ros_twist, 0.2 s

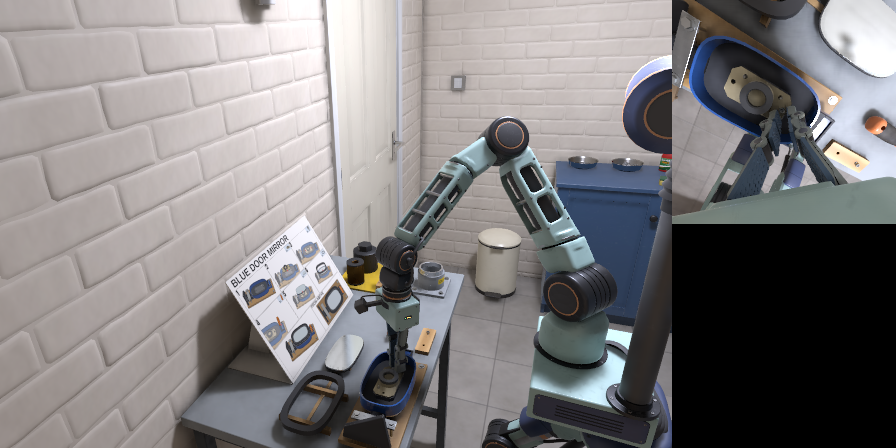R 387 147 869, 0 1 -100, 75 -66 -1, 13. Base. Camera 107 967 1601, 42 -82 -40, -90 -43 -6

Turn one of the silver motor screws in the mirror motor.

twist: {linear: {x: 0.017, y: -0.009, z: 0.000}, angular: {x: 0.00, y: 0.00, z: 1.94}}
gripper: {position: 0.013}
cmd_vel: {linear: {x: 0.000, y: 0.000}, angular: {z: 0.00}}
